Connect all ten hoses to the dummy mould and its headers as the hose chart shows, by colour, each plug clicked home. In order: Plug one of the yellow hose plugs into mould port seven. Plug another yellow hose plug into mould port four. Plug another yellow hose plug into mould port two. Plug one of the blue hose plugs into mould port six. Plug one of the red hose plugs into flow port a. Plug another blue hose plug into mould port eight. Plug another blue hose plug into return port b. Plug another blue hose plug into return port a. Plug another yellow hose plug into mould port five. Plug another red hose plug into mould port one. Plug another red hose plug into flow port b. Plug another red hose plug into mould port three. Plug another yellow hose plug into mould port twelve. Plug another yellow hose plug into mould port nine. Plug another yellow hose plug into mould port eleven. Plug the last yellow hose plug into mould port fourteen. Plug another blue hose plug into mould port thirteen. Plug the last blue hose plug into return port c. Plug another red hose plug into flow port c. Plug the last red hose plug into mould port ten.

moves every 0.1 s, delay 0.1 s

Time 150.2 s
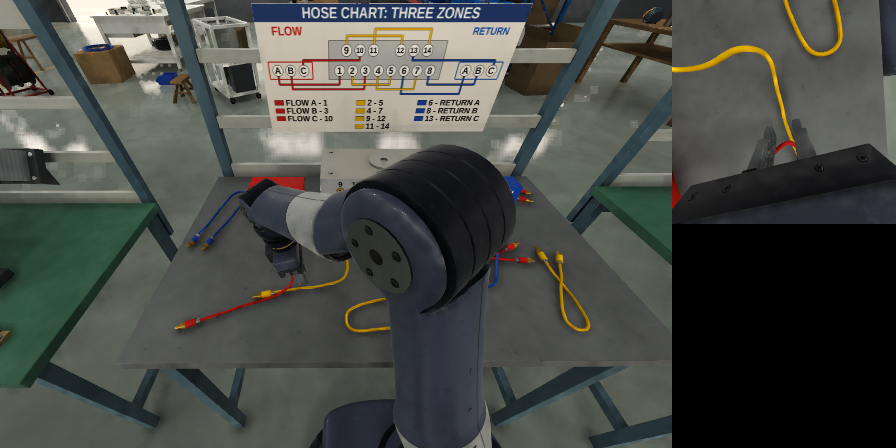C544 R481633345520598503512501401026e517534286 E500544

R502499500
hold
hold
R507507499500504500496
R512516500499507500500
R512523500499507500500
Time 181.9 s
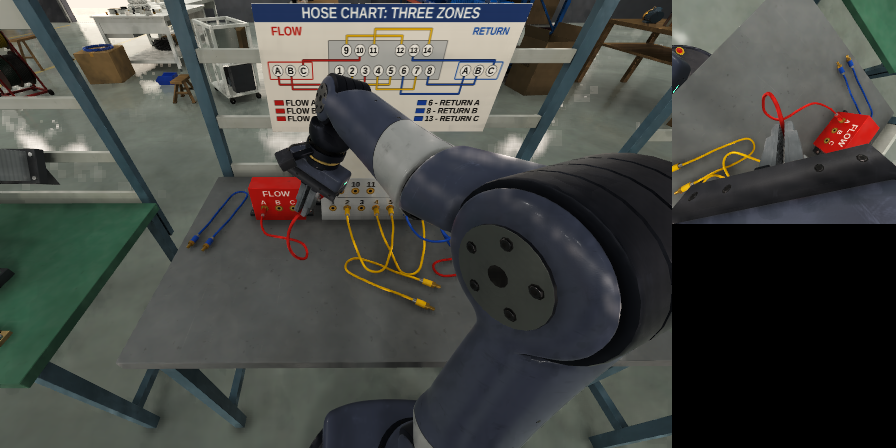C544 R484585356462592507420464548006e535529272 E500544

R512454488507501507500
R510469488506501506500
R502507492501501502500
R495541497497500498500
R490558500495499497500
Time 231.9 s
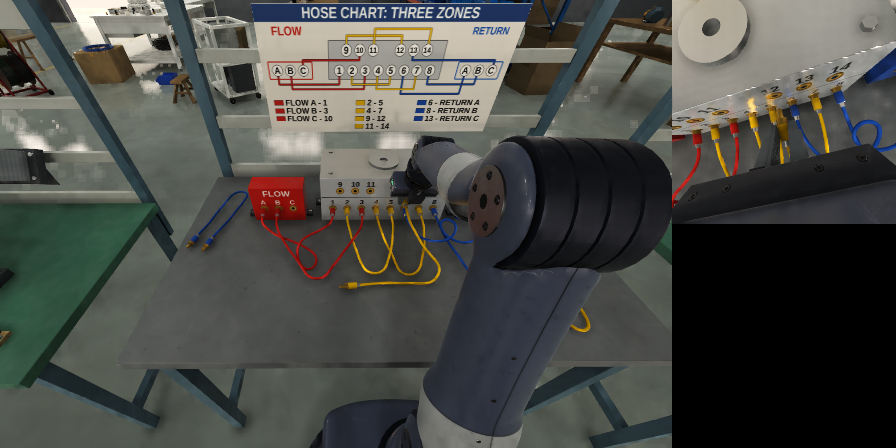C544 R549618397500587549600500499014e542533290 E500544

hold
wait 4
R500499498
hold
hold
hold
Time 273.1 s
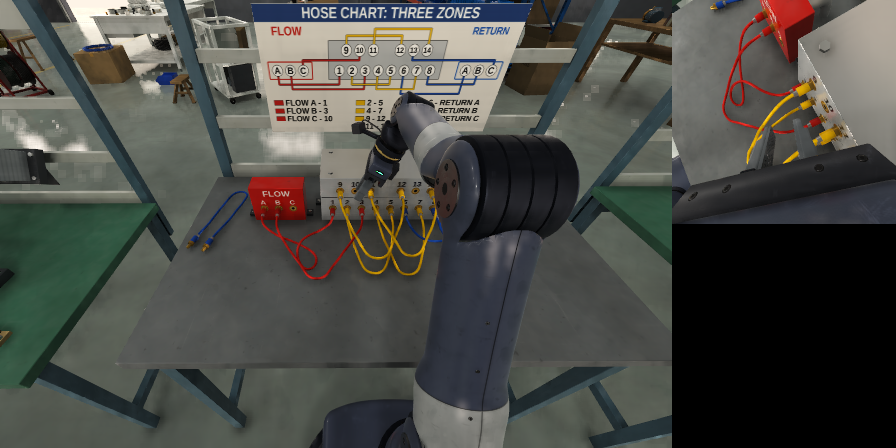C544 R511607390460592503506499600028e536540305 E500544

R457500489500466499500
R457500489501465499500
R458500489501465499500
R459499490501467499500
R461499491501469499500
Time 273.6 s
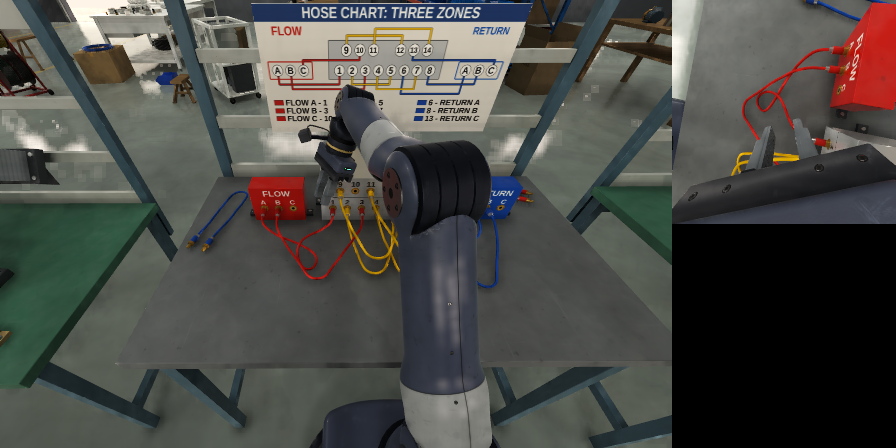C544 R487608384469593480444500583028e524548315 E500544

R467500493501473499500
R474500494501478499500
R480499495501484500500
R488499496500490500500
R495499498500495500500
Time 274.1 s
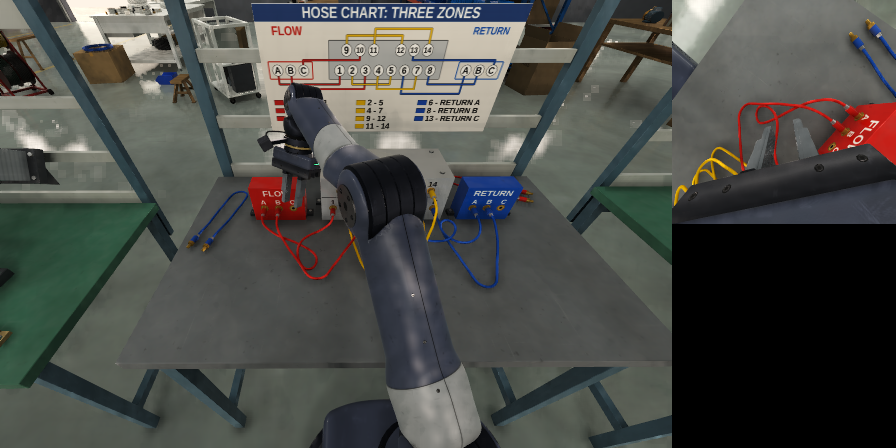C544 R472608381482594471415500553028e514555320 E500544

hold
R501499499
hold
B500502500
B500510500
B499523500
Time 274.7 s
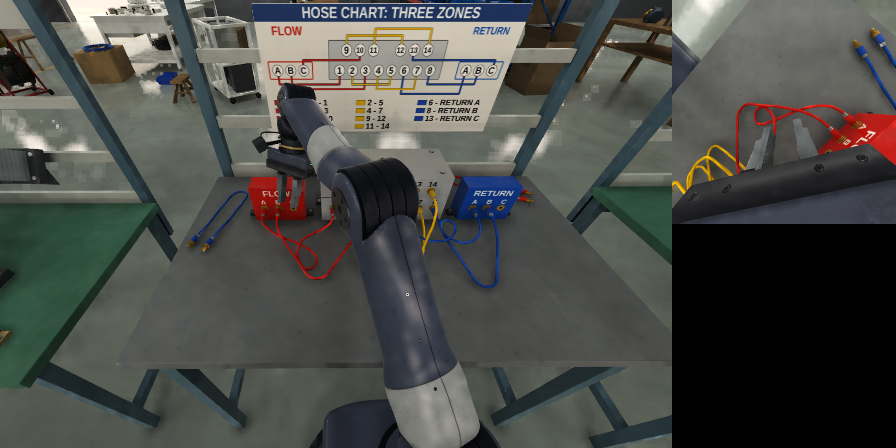C544 R471608381483594470414500550028e512556320 E500544

B498537500
B498548500
B498556500
B497560501
B497562501
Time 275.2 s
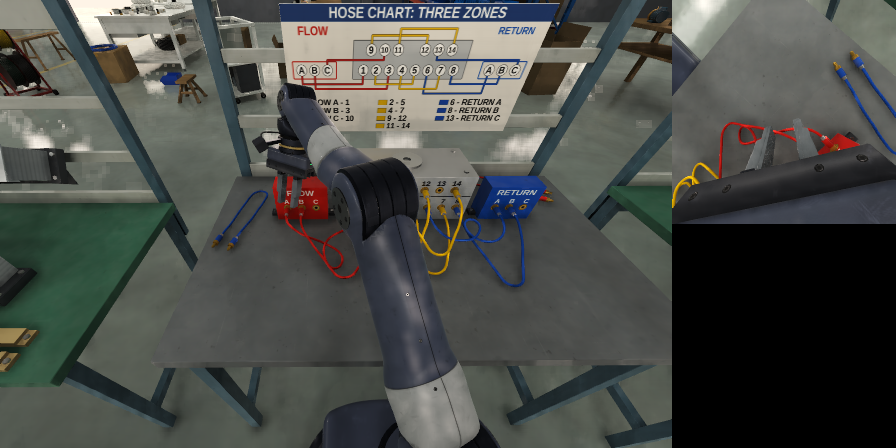C544 R471608381483594470414500550028e510556320 E500544

B497561500
B498556500
B498548500
B498537500
B499524500
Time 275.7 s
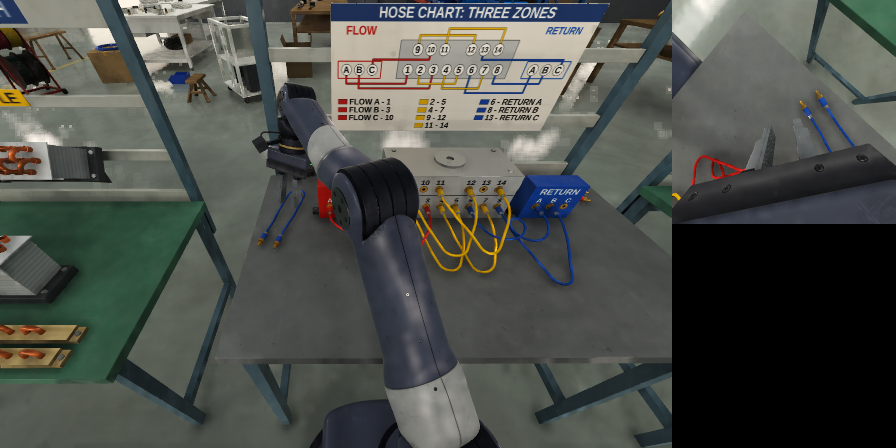C544 R471608381483594470414500550028e513556320 E500544

B500510500
hold
hold
hold
hold
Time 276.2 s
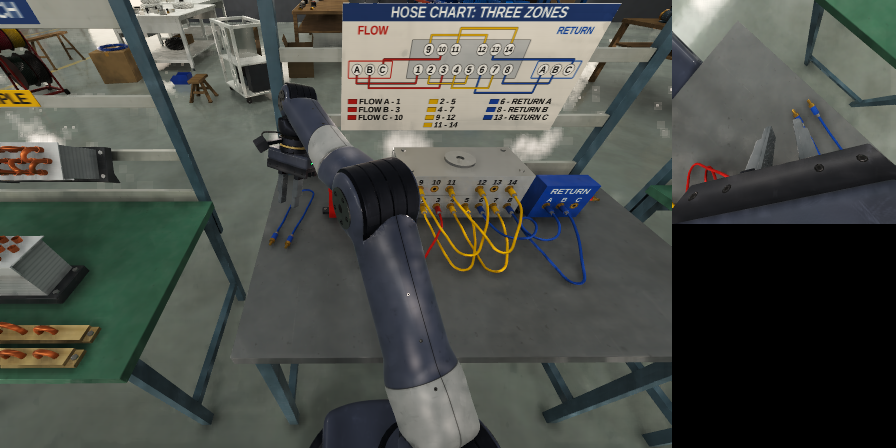C544 R471608381483594470414500550028e514556320 E500544

hold
hold
R500509501499498501500
R498519504498496501503
R496530508497494502500
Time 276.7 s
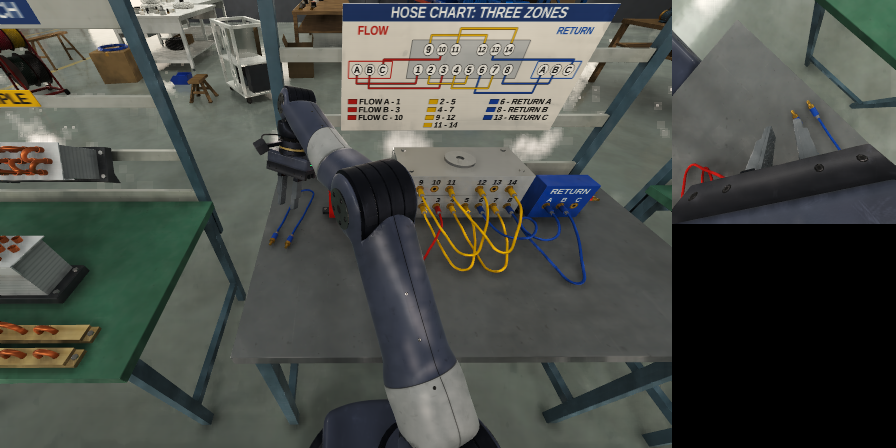C544 R470612382483593468412500548031e513558322 E500544

R495535509496493503500
R496535509496493502500
R497530507496494502500
R498522505497495502500
R499516504498497501500
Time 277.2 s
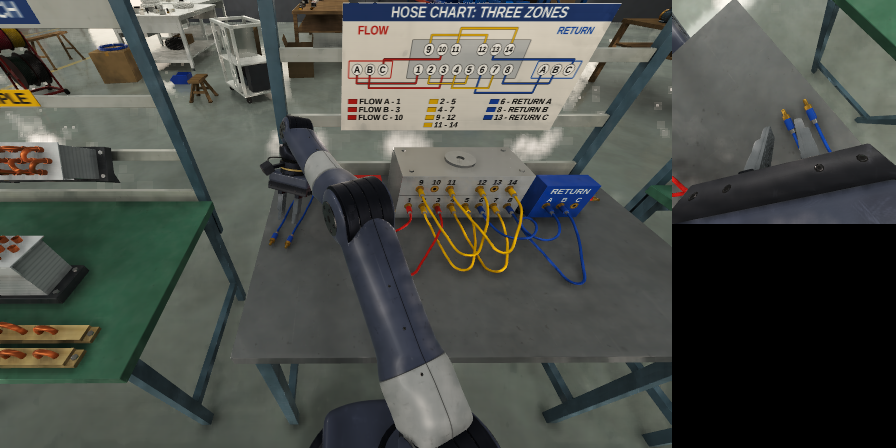C544 R468629387484590460407500537031e509572332 E500544

R500508502
R500502500500499500500
R501499499
hold
hold
hold
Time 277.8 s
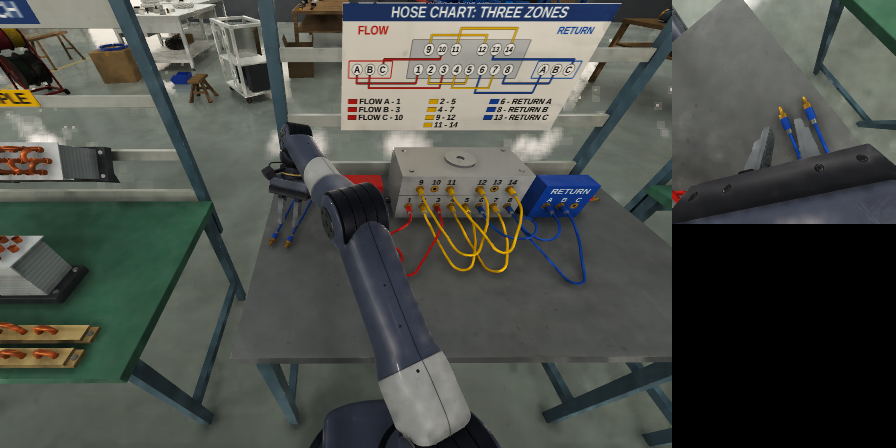C544 R468632387485590459406500535031e509575333 E500544

hold
hold
hold
R501499498
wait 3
R500508496501496500500
R500518493501493500500
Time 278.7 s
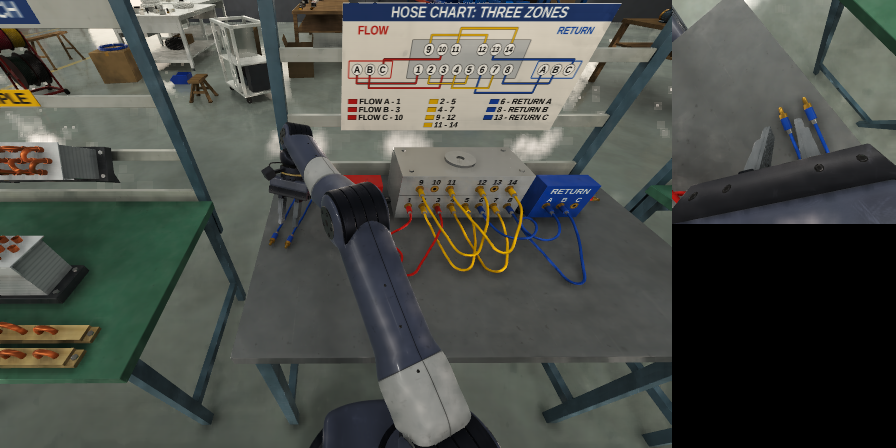C544 R467633387486590459406500533031e508574332 E500544

R499524492501492500500
R500525494501494500500
R500520496501496500500
R501513499
R501506499
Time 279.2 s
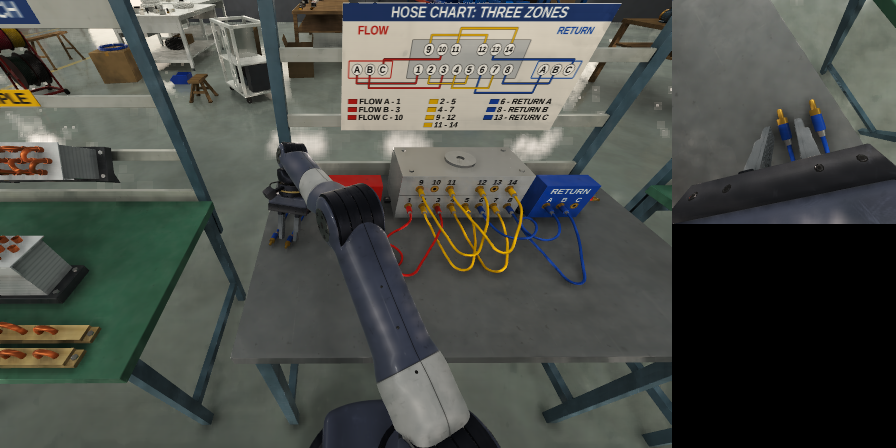C544 R467645384490591459403500524031e507575332 E500544

hold
R501499499
R501499499500500500468
hold
hold
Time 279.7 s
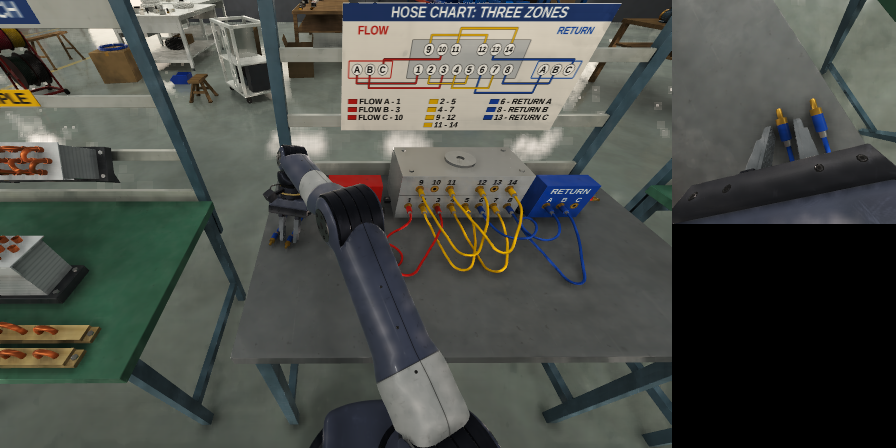C544 R467645384490591459403500524020e507575332 E500544

hold
hold
hold
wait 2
R501486499500501500500
R501470499500503500500
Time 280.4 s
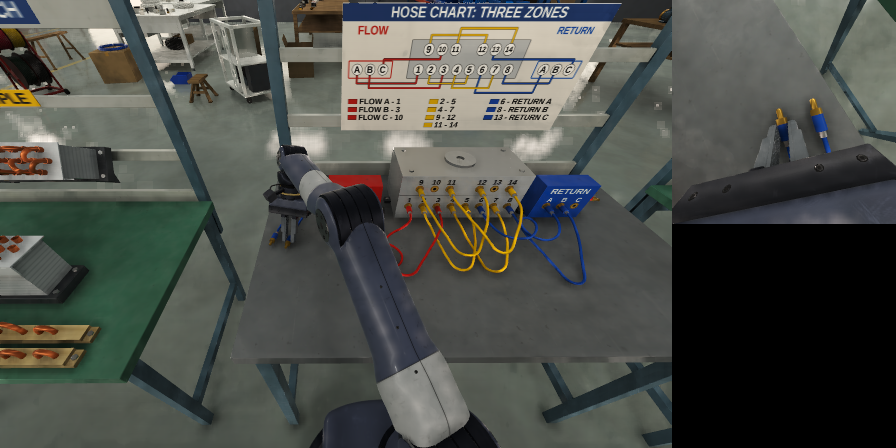C544 R467645384490590459403500524014e507574332 E500544

R501453496500511501500
R501443492499519501500
R502444490498527501500
R502451489497532501500
R502455488498535502500
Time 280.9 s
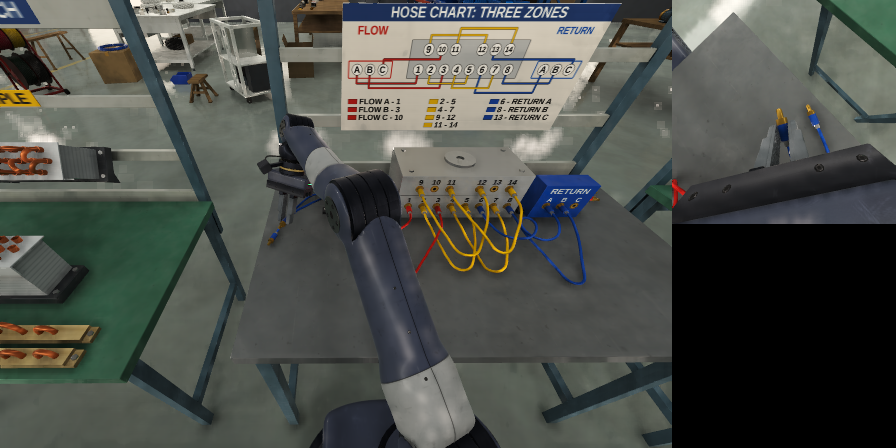C544 R467619382475590463416500555014e514559323 E500544

R502456489498535502500
R502456489498535502500
R503458490499535503500
R504457490500535503500
R504456491499534503500
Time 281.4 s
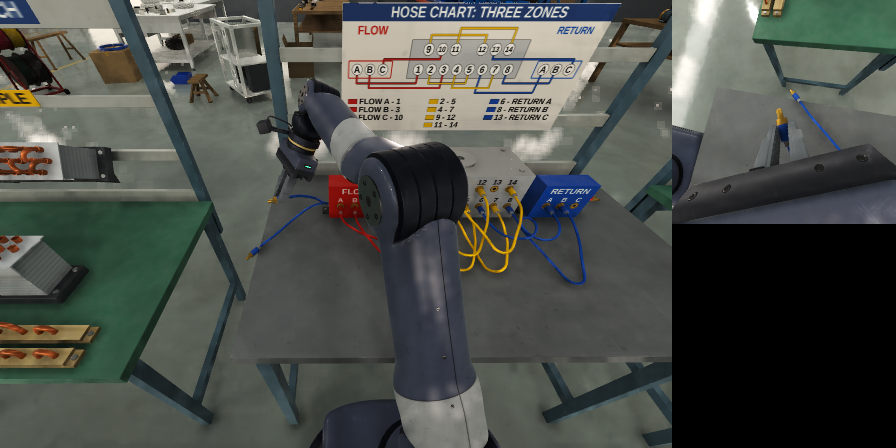C544 R468596376453587485468499595014e524540303 E500544

R504452491499535503500
R505447490500535504500
R506440488502532506500
R506436488502529507500
R507432489503527507500
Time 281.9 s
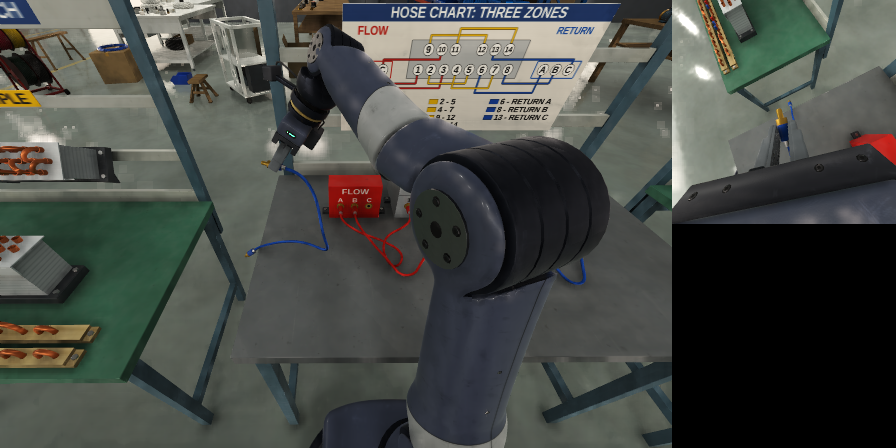C544 R470567371445582517529499596014e532530280 E500544

R507433489504524507500
R507433489504523507500
R508433489505523507500
R511433489506523507500
R517435488507524506500
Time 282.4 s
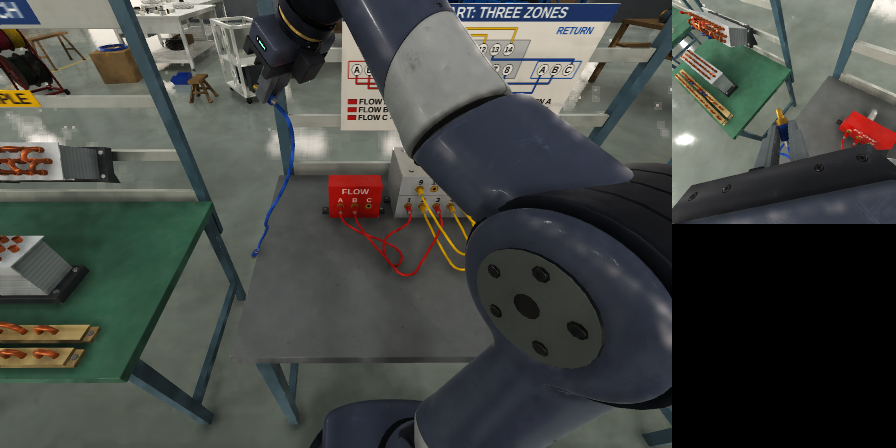C544 R474530366449572548568499573014e535528269 E500544

R532446489507524505500
R548458490507522505500
R562476491507519504500
R568491492506516503500
R570499492505514502500
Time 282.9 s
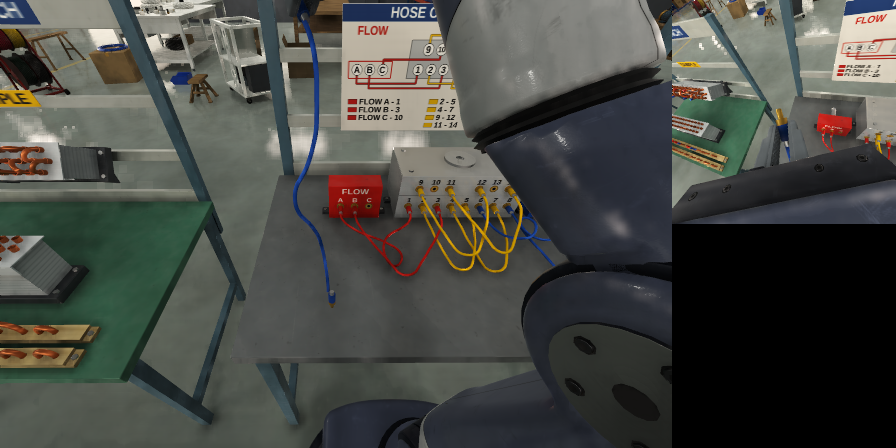C544 R497508360467560573591500541014e541528255 E500544

R570500493504513501500
R570501494504513501500
R570501494505513501500
R570501493505514500500
R571501493505514500500
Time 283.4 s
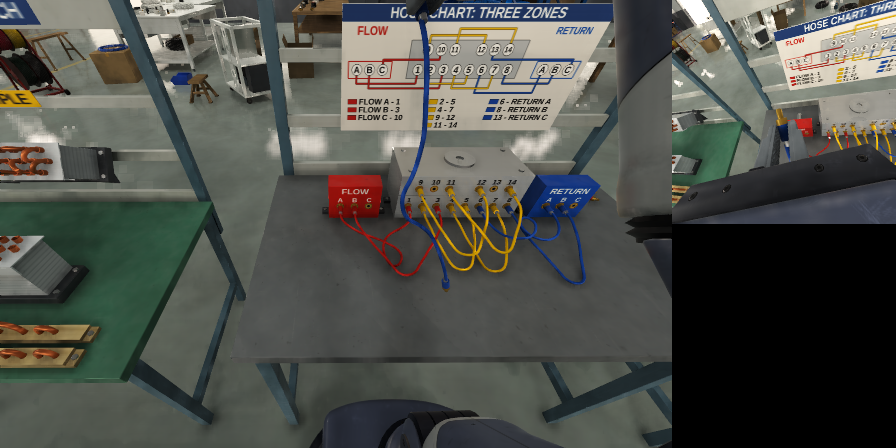C544 R534508356485552584598500518014e537530239 E500544

R571501494505514500500
R571501494505513500500
R571500494505513500500
R572500494505514499500
R572500494505514499500
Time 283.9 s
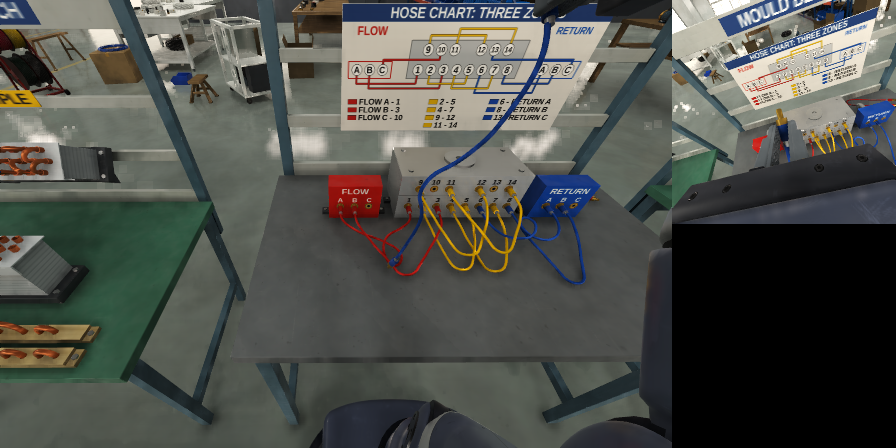C544 R572508352506543590600500493014e526530244 E500544

R573501493505514499500
R572501493505513499500
R572500493505513498500
R573500493506514498500
R571500493505513498500
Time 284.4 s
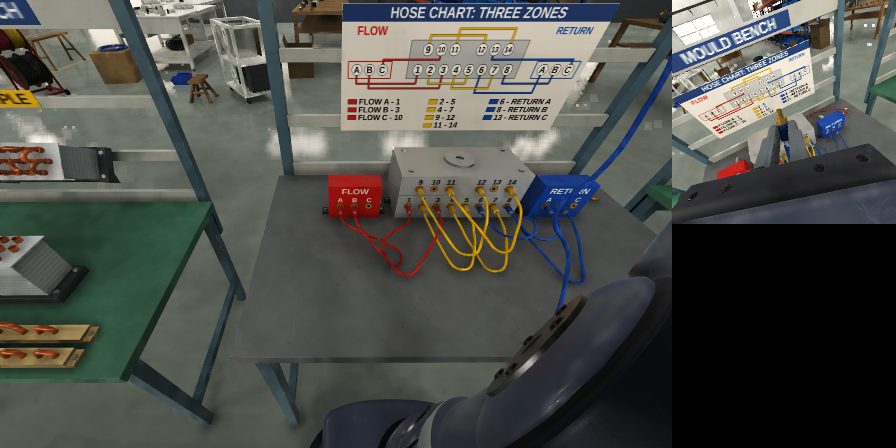C544 R611507347530534589595500468014e532528255 E500544

R566500493505512498500
R561500493504512498500
R555500494504511497500
R550500495504509497500
R544500495503508498500
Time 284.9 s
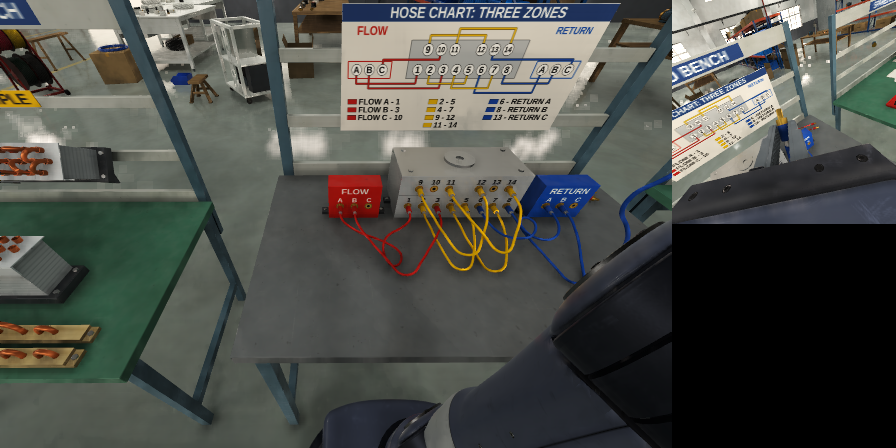C544 R643507343549526583586500449014e546528263 E500544

R539500495502508499500
R536500496502507499500
R535502497502506498500
R533507499501506499500
R529513502500505500500
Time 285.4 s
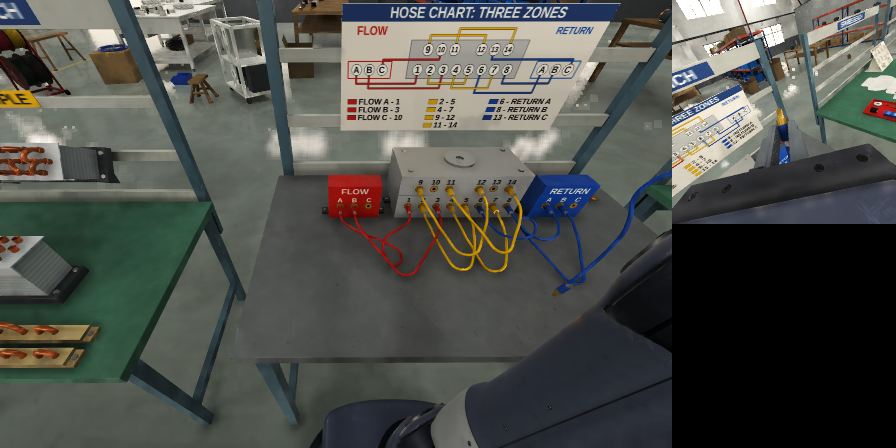C544 R664508340560522577579500439014e557530267 E500544

R517521508497501502500
R504528513495498504500
R492531516494495505500
R483533518493493505500
R476539522491492506500
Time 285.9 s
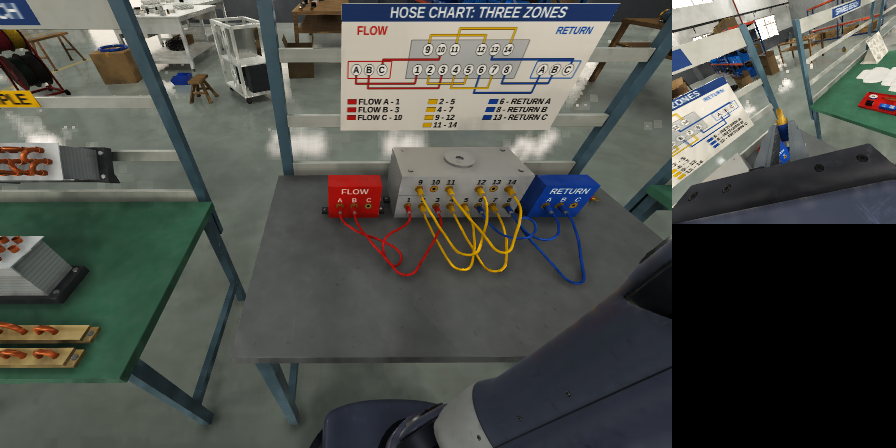C544 R668522346557531576580500440014e560531269 E500544

R472545525489490507500
R469551528488489507500
R467554529487488507500
R466555530486487507500
R466555530485487507500
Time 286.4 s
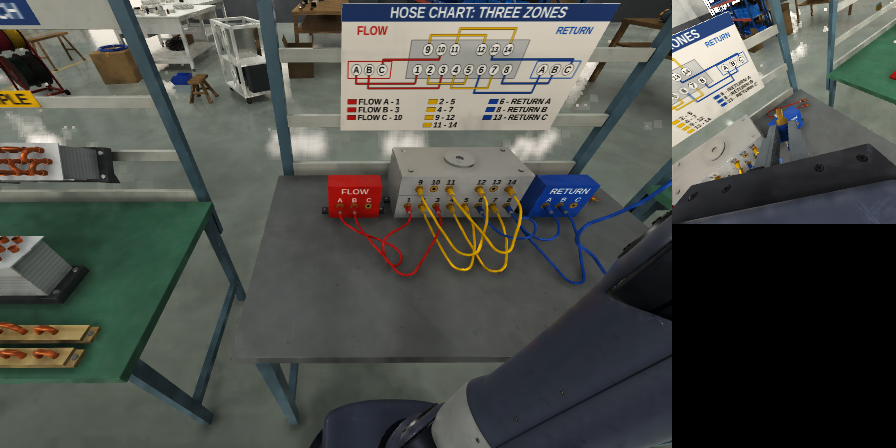C544 R652549361536553576590500457014e560531273 E500544

R466554529485488506500
R466554528485488505500
R467554528485488504500
R467555528485487504500
R468554528485487503500
